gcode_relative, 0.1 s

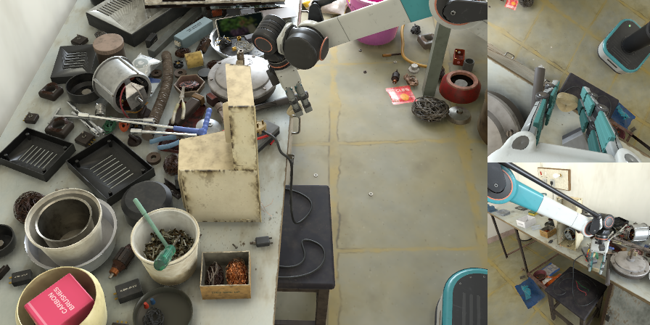R 743 -230 56, -28 -15 -95, -48 88 0, 45. Camera 526 963 1114, 21 -65 -73, -96 -26 -5

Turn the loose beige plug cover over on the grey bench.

G91 G1 X-3.1 Y-1.4 Z-5.9 A-1.1 B2.0 C0.0 S39.7
